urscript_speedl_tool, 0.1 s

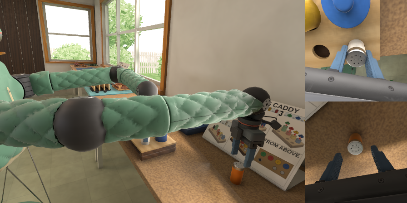R 327 348 527, 0 100 0, 13 0 -99, 62. L -15 375 693, 0 100 0, 13 0 -99, 37. Base. Camera 1235, 1 29 96, 100 -5 0

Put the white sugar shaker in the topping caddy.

speedl(in_tool([0.000, 0.000, 0.000, 0.00, 0.00, 0.00]), a=5) # right
rq_move(111) # right
speedl(in_tool([0.000, 0.000, 0.000, 0.00, 0.00, 0.00]), a=5) # left
rq_move(121) # left
set_base([0.000, 0.000, 0.00])
